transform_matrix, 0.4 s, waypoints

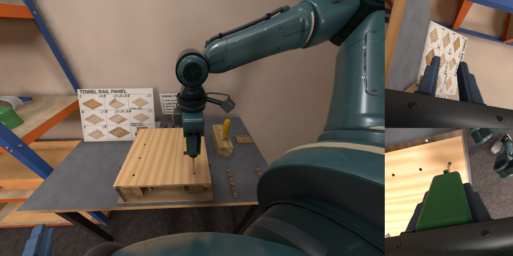R 337 -193 268, 0 -2 -100, -88 48 -1, 42. L 394 236 111, 100 -2 -2, 2 1 100, 26. Base. Head -32 38. Camera 101 -45 541, 67 -42 -62, -53 -85 0
right matrix: -0.477 -0.879 0.003 0.337 -0.879 0.477 -0.016 -0.193 0.012 -0.010 -1.000 0.268; gripper: 0.042
left matrix: 0.020 0.016 1.000 0.394 1.000 0.012 -0.021 0.236 -0.012 1.000 -0.016 0.111; gripper: 0.026
base: 0.000 0.000 0.000
head: -0.559 0.665

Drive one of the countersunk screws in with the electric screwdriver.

right matrix: -0.477 -0.879 -0.014 0.336 -0.879 0.477 -0.012 -0.194 0.017 0.007 -1.000 0.260; gripper: 0.032
left matrix: 0.020 0.017 1.000 0.395 1.000 0.011 -0.020 0.236 -0.012 1.000 -0.017 0.111
